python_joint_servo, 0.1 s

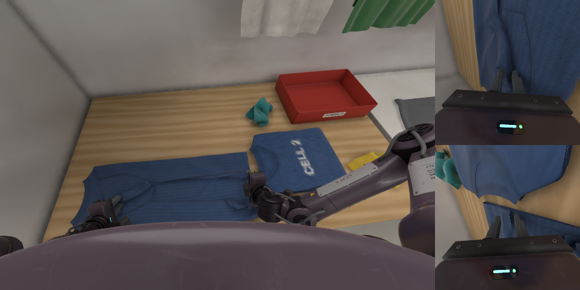R joints 71 41 -146 123 45 -66 -9, 371 -125 31, 69 10 -72, -71 -10 -70, 30. L joints 46 90 -137 127 54 -30 -23, 275 364 32, 69 9 -72, -71 -9 -70, 19. Torso joints 800. Base. Head 0 58. Camera 122 2 676, 53 0 -85, 0 -100 0
right.servo_j([1.240, 0.713, -2.550, 2.145, 0.781, -1.146, -0.152])
right.gripper.move(0.030)
left.servo_j([0.803, 1.563, -2.383, 2.208, 0.941, -0.528, -0.410])
left.gripper.move(0.019)
torso.move(0.800)
base.move(0.000, 0.000, 0.000)
head.move(0.002, 1.013)

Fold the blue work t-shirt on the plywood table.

right.servo_j([1.218, 0.816, -2.441, 2.205, 0.604, -1.143, -0.117])
right.gripper.move(0.033)
left.servo_j([0.829, 1.650, -2.353, 2.268, 0.822, -0.535, -0.396])
left.gripper.move(0.028)
